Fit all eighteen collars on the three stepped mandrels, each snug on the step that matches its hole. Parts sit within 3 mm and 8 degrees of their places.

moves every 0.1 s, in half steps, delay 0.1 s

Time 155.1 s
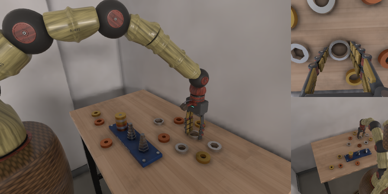C524 R554627420500600500444500583056e474496389

R484482500
R468466499
R446452498
R430450496
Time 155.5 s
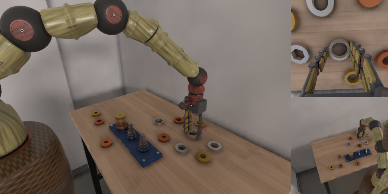C524 R552625420500600500444500583056e472492389

R418452496
R411454498
R408456497
R408456497
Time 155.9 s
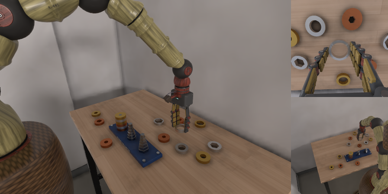C524 R535615419501600501444500583056e461476388

R406458497
R406460497
R404462496
R406462497
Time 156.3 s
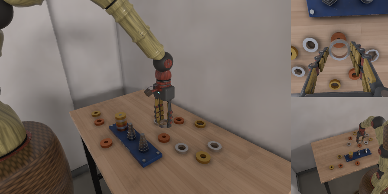C524 R515607418501600501444500583056e448462386

R404466496
R404468496
R408472497
R416478496
